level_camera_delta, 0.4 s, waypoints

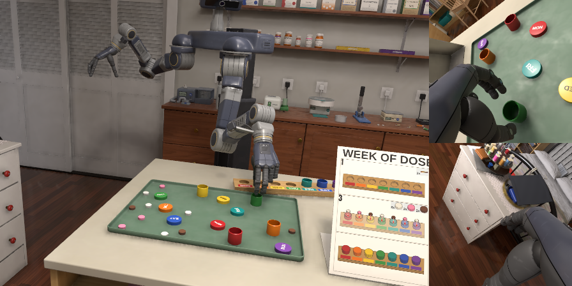R -523 190 1759, 0 100 0, -94 0 -35, 96, tips 15 -12 123, 21 106 124, 4 106 125, -13 107 122, -28 104 102. L 166 426 1046, 0 100 0, -7 0 100, 48, tips 15 -15 124, 24 -78 125, 6 -78 125, -10 -40 66, -21 -39 59. Base. Camera 1290, 2 27 96, 100 -7 0

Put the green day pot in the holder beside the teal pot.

Rt500500500i500500500r500500500 L501531498500499500500i500500500m500500500r500500500l500500500 B500500500
